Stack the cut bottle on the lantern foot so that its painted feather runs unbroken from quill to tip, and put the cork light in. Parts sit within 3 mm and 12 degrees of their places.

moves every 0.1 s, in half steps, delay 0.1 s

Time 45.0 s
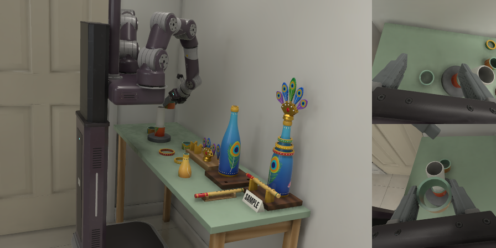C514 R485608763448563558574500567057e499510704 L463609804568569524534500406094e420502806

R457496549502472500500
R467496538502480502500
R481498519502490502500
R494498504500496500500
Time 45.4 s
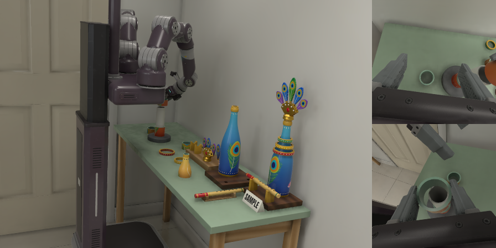C514 R475608775437562546559500581057e496514714 L463609804568569524534500406094e420502806

hold
hold
R498504502
R496508504
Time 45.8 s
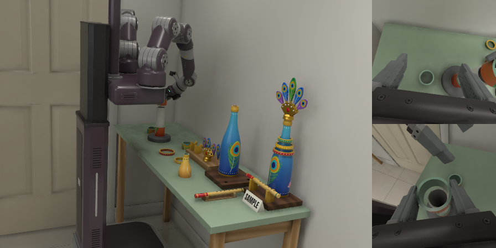C514 R474608775436562545557500582056e496514714 L463609804568569524534500406094e420502806

R498510502
R500512500
R500518498
R500524498
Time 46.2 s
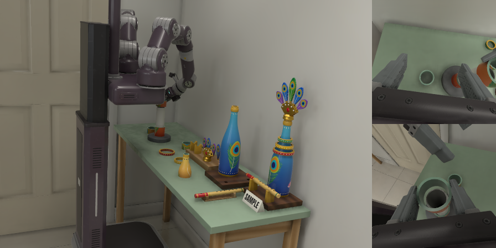C514 R474610777436562544557500582056e496517716 L463609804568569524534500406094e420502806

R500530498
R500538498
R500548498
R500560498
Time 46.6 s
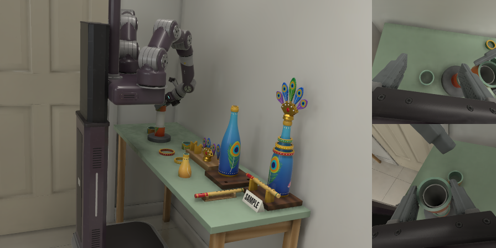C514 R474617777436562544557500582056e497523717 L463609804568569524534500406094e420502806

R500568498
R500568496
R500558496
R502542496
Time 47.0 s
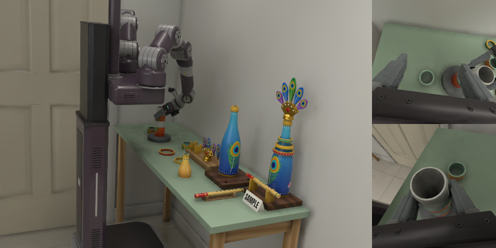C514 R474632777435562544557501582057e498536720 L463609804568569524534500406094e420502806

R502524498
R500510498
hold
R500500498
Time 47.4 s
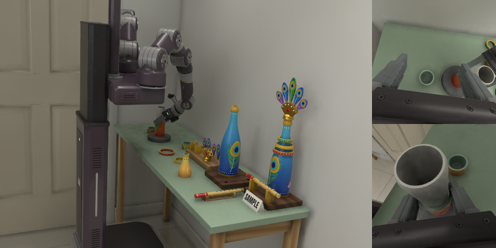C514 R474638777436562545557500582056e498542720 L463609804568569524534500406094e420502806

hold
hold
R500500498500500500517 L525498486
R504498496500500500525 L550496474500502498497
R523488482 L572496465502504498500
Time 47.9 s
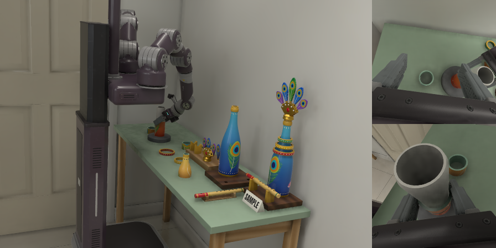C514 R474639777436562545557500582061e498542720 L465609803568569524534500406094e422502807

R544478467500502500500 L583496458502504498495
R552472448500514500500 L589494456502504498500e634504468
R552470436500524500500 L589494456502504498500e637500448
R545470429500532500500 L587494454502504498500e630498433
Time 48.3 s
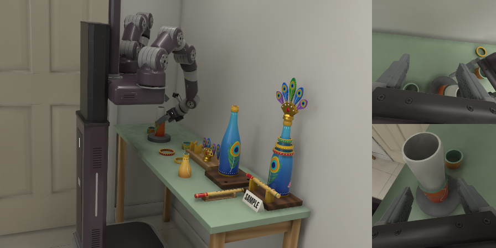C514 R482635770438562548561500579081e503537716 L482608796570568523531500405086e447504804

R539472425498536498500 L583494456502504496500e615496428
R534476421498536498500 L572494465
R532476421498536500500 L556494474502502498497
R532476419498536500500 L531496484
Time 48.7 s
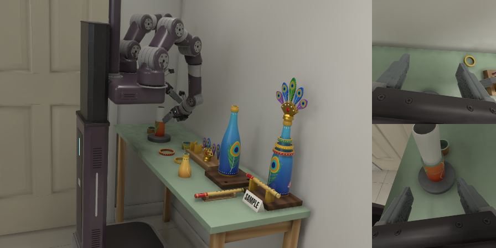C514 R492629754453563562579499561081e507526704 L501607787571567522529500404086e472503790

R532476417498536500500
R530478420498538500500
R528478420496538500500 L498498498
R530478418496536500500
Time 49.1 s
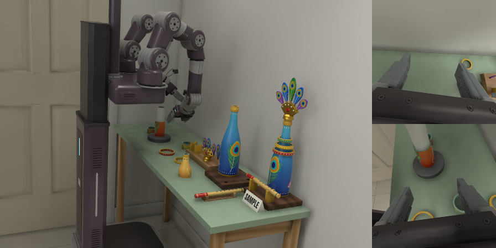C514 R499624737472564572593500536081e510519690 L505607785572566521528500404083e476503785

R530476418498536500500
R532476417498538498500
R530478416498538498500
R530478416498538500500
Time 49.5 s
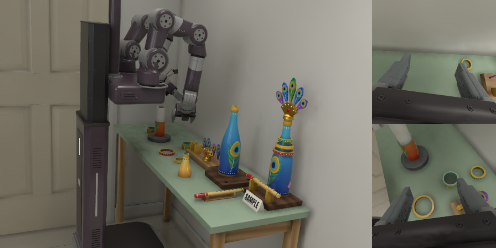C514 R507619718493565576600500509081e511512674 L505607785572566521528500404083e476503785

R532478417498538502500
R532480415496536502500
R532482415496536500500
R532484415498538500500
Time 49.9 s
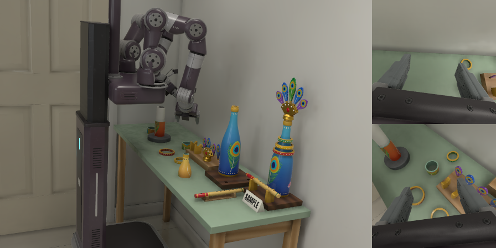C514 R514614700514566574598500481081e510507656 L505607785572566521528500404083e476503785

R532486414498538500500
R532486412498538500500
R534488409496538502500
R534490409496538502500
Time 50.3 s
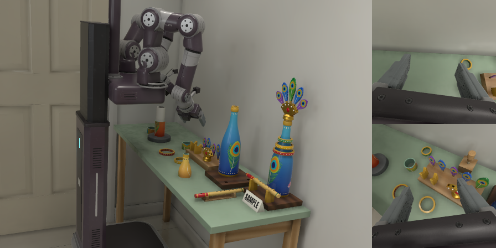C514 R521611678536567565587500451081e504503636 L505607785572566521528500404083e476503785

R532492410498538502500
R532494410498538502500
R533496407498538500500
R531498406498538500500
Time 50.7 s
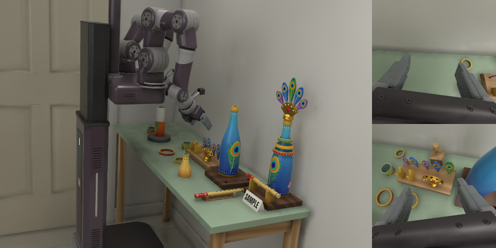C514 R528609661550568554573501431081e499501629 L505607785572566521528500404083e476503785

R529498408498536502500
R526500422496532502500
R520500440498524502500
R510498465498514500500
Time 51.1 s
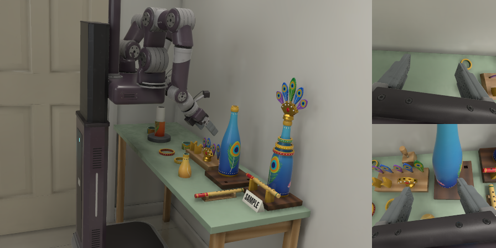C514 R534609642561569538553500415081e495500623 L505607785572566521528500404083e476503785

R503498488
hold
hold
hold
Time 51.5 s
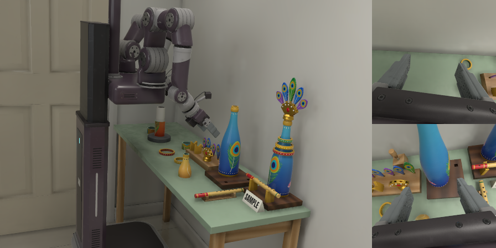C514 R535609637563569534547500412081e495500622 L505607785572566522528500404083e476503785

hold
hold
L500500502
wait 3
B497502500
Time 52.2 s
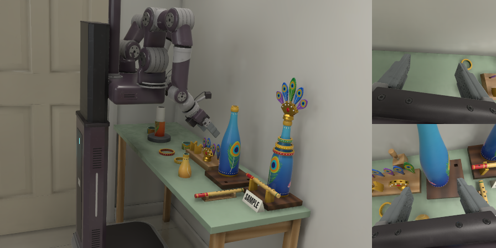C514 R535609637563569534547500412081e495500622 L505607785572566521528500404083e476503785

B490508500
B479517499
B469525499
B461531499
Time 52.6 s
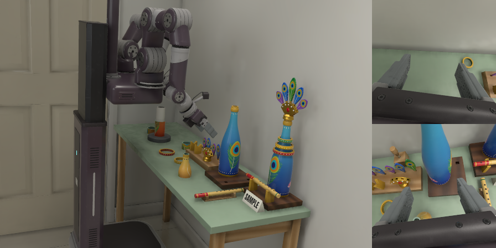C514 R529610639563570534547500412081e484500625 L499607787571567521528501404083e466503788

B455535499
B453537499
B454537499
L502500500 B457534499
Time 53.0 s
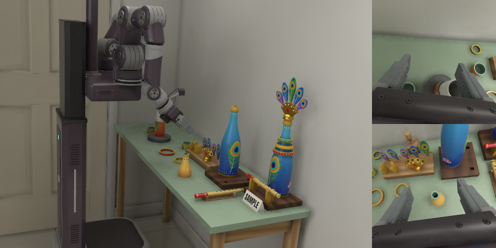C514 R506609644564569534547500412081e466500629 L476607792572566521528500404083e448503792

B463529499
B471523499
B481515500
hold
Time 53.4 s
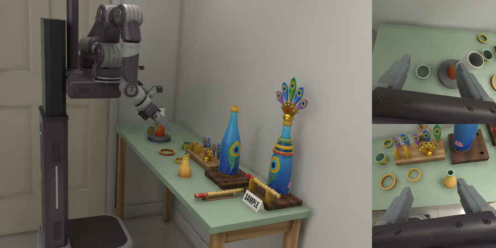C514 R485608650564569533547499412081e445500635 L456607797572566521528500404083e428503798

hold
hold
hold
hold
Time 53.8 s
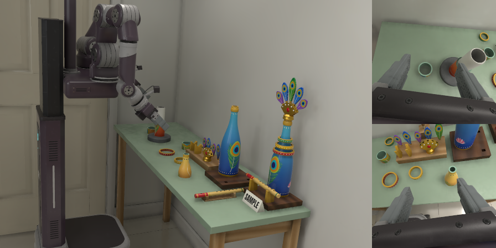C514 R484609650564570534547500412081e443500635 L455607798572566521528501404083e426503798

hold
hold
hold
hold
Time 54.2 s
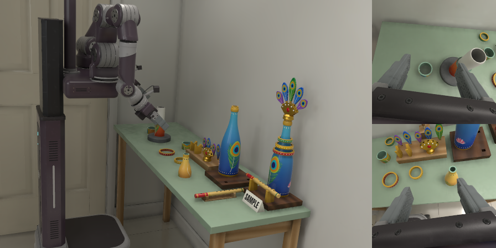C514 R484609650564569534547500412081e443500635 L454607798572566521528500404083e426503798

L510474505502500502500
L525446510504502504500
L543430507508504503500
L558426500512504505500
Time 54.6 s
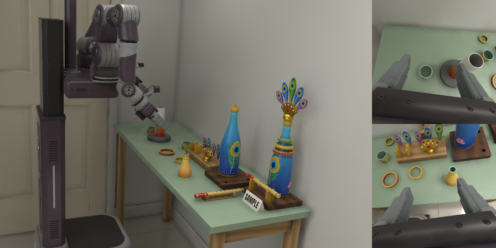C514 R484609650564569534547500412081e443500635 L457602799571567522527502404083e424495794

L571430489514504505500
L579440478514502503500
L582458464512502501500
L581478450508502499500
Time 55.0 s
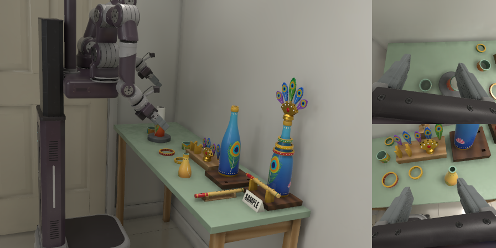C514 R484609650564569534547500412081e443500635 L472587797570567527525513404083e422481777

L574504439506502496500
L563528431
L549548430502502496500
L537560431500502494500
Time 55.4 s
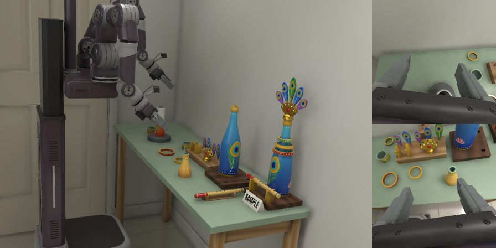C514 R484609650564569533547500412081e443500635 L489587784571564529524517404083e430483764

L527568432496500494500
L519574434494500494500
L514578437494502494500
L510580439494502496500
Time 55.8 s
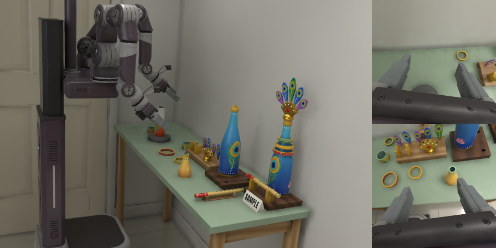C514 R484609650564569533547500412081e443500635 L496602768573563528525514404083e443498753

L504582442494502496500
L500584442492502497500
L496584444490502499500
L492586446492504499500
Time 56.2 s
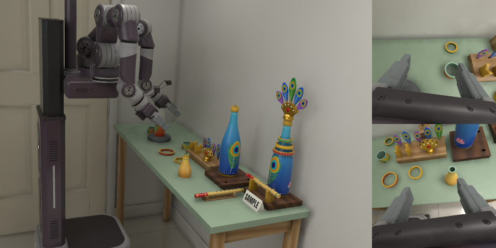C514 R484609650564570534547500412081e443500635 L499620754575562524524509403083e446516742

L490588449492504499500
L491588453492502499500
L491576463492502499500
L490560475494504500500
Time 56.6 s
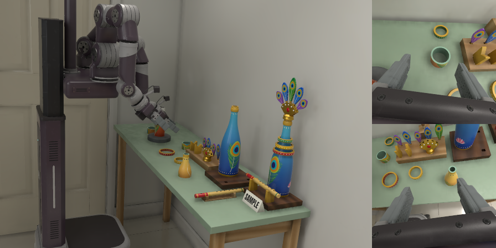C514 R484609650564569534547500412081e443500635 L499638742575562520524503403083e439536736

L491532491e480536503
L494510500e486514505
Le496504504
hold
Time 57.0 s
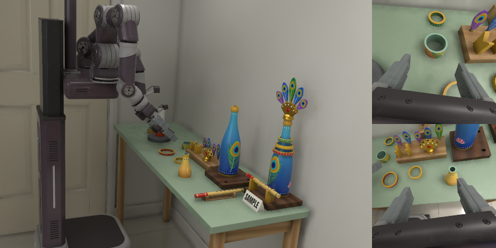C514 R484609650564569534547500412081e443500636 L498647739576563517522500402083e435544736

hold
hold
L523506506
L547514511
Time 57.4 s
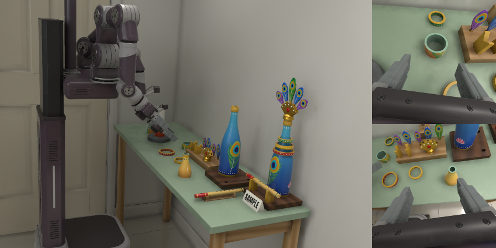C514 R484609650564569534547500412081e443500636 L498647739576563517522500402083e435544736

L563522514
L569526515
L559530514
L543530511498500500491
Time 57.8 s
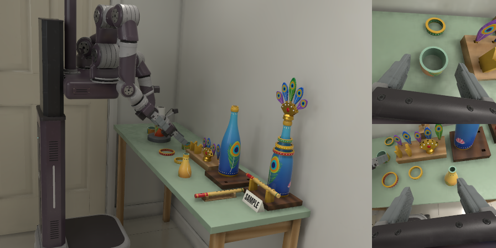C514 R484609650564569534547500412081e443500636 L513652742576563517522501402083e440552739

L525524506
L512516503
L504506502
hold
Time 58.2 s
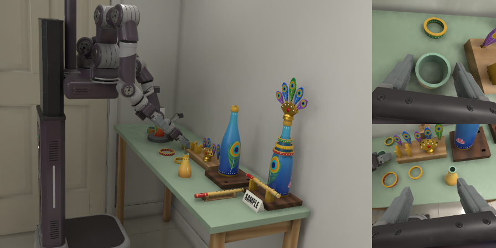C514 R484609650564569534547500412081e443500636 L518657743575563517522500402074e442560741

hold
L498500502500500500460
L498500502500500500460
L498498500500500500460
L498498500500500498490
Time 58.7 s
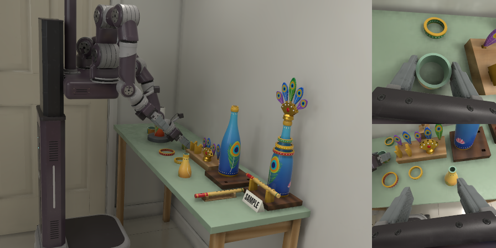C514 R484609650564569534547500412081e443500636 L518658743575563517522500402057e442560741

L498498500500500498490
L498498502500500500490
L498498502
hold
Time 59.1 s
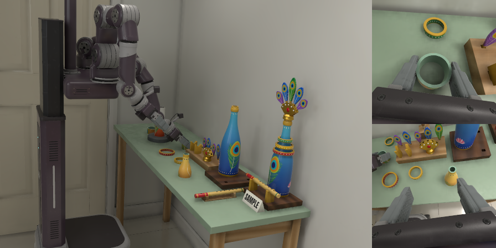C514 R484609650564569534547500412081e443500636 L518658743576563517522500402057e442560741

hold
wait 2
Le492504501
Le480512503
Le470518506
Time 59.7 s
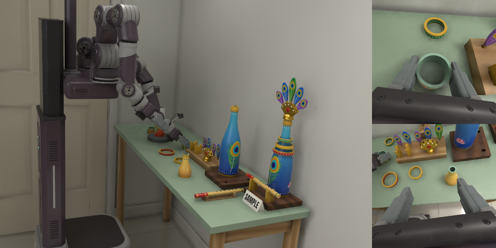C514 R484609650564569534547500412081e443500636 L518658743576563517522500402057e442561741

Le468520506
Le468522506
Le468522506
L498490500e476510506
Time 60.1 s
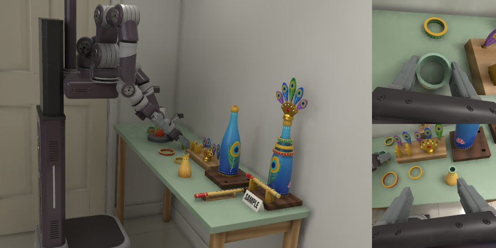C514 R484609650564569534547500412081e443500635 L518658743575563517522500402057e435565743

L496464500500504502500
L494440502498510506500
L490432505497518516500
L484432507496524524500
